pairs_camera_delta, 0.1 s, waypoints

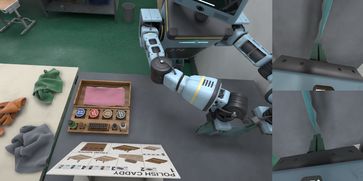R 348 168 658, -4 55 83, -6 83 -55, 2. L 548 181 660, -4 54 84, 5 -84 55, 2. Base. Camera 770, 4 -54 -84

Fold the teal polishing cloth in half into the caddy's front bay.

R: position x=-59 y=-39 z=-26 rotation rx=+0.1 ry=-0.3 rz=-0.1 grip=-2 | L: position x=-58 y=-44 z=-24 rotation rx=-0.2 ry=-0.3 rz=-0.5 grip=-2 | base forward=+0 left=+0 turn_left=+0.0
